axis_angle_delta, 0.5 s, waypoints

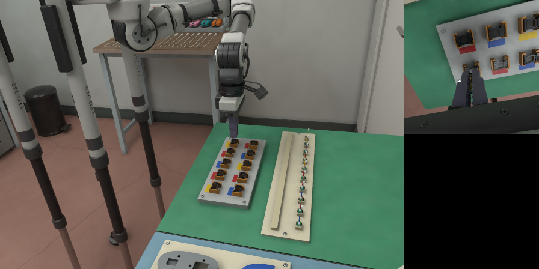R 551 -98 855, 0 1 -100, 0 -100 -1, 5. Base. Camera 752 -934 1346, -29 82 -50, 95 29 -8

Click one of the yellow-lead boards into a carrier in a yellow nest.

position: -0.1 0.0 -0.9; rotation: -0.46 0.88 -0.10 0.1; gripper: 0.0
base: 0.0 0.0 0.0
